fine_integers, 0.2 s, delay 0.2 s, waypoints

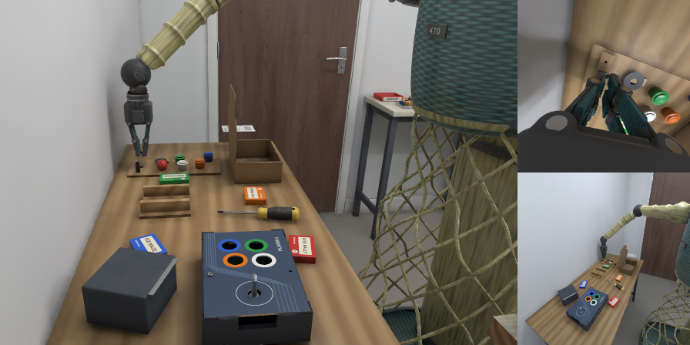R 803 -509 62, 1 7 -100, -99 15 0, 8. Base. Camera 894 747 495, -33 -86 -38, -94 35 3
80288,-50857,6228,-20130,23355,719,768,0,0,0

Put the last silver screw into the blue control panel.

79070,-46200,7460,-22288,21512,552,0,35,0,-10
